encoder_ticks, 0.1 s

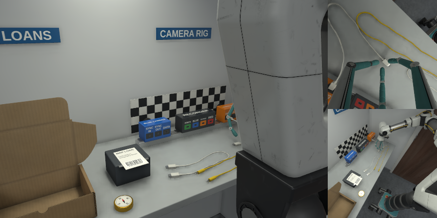R joints 81 65 -108 101 81 -64 -63, 519 -416 45, 0 2 -100, -21 98 2, 26, tips 0 -18 200, 22 14 200, -13 7 200. Torso joints 465. Base. Camera -178 280 481, 85 -41 -33, -43 -90 1
2972,2790,816,3199,2969,1315,1326,26,0,-18,200,22,14,200,-13,7,200,465,0,0,2048

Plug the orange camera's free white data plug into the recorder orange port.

2948,2789,836,3194,2962,1315,1325,26,0,-18,200,23,14,199,-13,7,200,469,0,0,2048
